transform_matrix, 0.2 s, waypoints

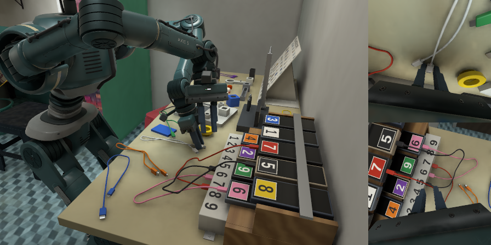R 520 -114 152, 21 -37 -91, -86 -51 0, 20. L 462 16 15, 36 1 -93, -4 100 0, 20. Base. Camera 661 -769 503, -28 85 -45, 95 31 1
right matrix: 0.463 -0.860 0.214 0.520 -0.778 -0.510 -0.365 -0.114 0.424 0.003 -0.906 0.152; gripper: 0.020
left matrix: -0.932 -0.036 0.362 0.462 -0.033 0.999 0.014 0.016 -0.362 0.001 -0.932 0.015; gripper: 0.020
base: 0.000 0.000 0.000

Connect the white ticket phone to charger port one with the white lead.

right matrix: 0.463 -0.860 0.214 0.520 -0.778 -0.510 -0.366 -0.114 0.424 0.002 -0.906 0.152
left matrix: -0.932 -0.030 0.360 0.457 -0.030 1.000 0.006 0.016 -0.360 -0.005 -0.933 0.014
